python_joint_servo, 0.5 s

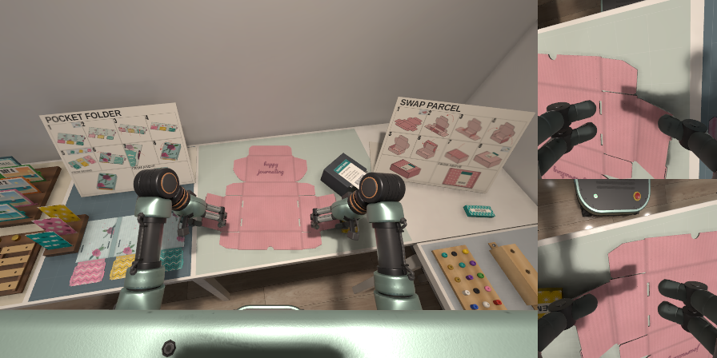R joints -3 3 115 23 -110 -80, 389 -176 894, 2 32 -95, 2 95 32, 56, tips 0 -37 135, 12 36 137, -12 36 137. L joints -1 4 114 23 -111 -83, 396 179 894, 0 -31 -95, 2 95 -31, 57, tips 0 37 136, 12 -37 137, -12 -36 136. Torso joints 796. Base. Head 0 56. Camera 121 0 1545, 56 0 -83, 0 -100 0
right.servo_j([-0.055, 0.060, 2.015, 0.407, -1.913, -1.398])
right.gripper.move(0.056)
right.move_thumb(0.000, -0.037, 0.135)
right.move_index(0.012, 0.036, 0.137)
right.move_middle(-0.012, 0.036, 0.137)
left.servo_j([-0.022, 0.063, 1.983, 0.405, -1.932, -1.440])
left.gripper.move(0.057)
left.move_thumb(0.000, 0.037, 0.136)
left.move_index(0.012, -0.037, 0.137)
left.move_middle(-0.012, -0.036, 0.136)
torso.move(0.796)
base.move(0.000, 0.000, 0.000)
head.move(0.001, 0.979)

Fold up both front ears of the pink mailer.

right.servo_j([-0.112, -0.050, 1.876, 0.271, -1.754, -1.511])
right.gripper.move(0.057)
right.move_thumb(0.000, -0.038, 0.135)
right.move_index(0.012, 0.037, 0.137)
right.move_middle(-0.012, 0.037, 0.137)
left.servo_j([-0.087, -0.035, 1.852, 0.286, -1.762, -1.541])
left.move_thumb(0.000, 0.037, 0.135)
left.move_index(0.012, -0.037, 0.136)
left.move_middle(-0.012, -0.037, 0.136)
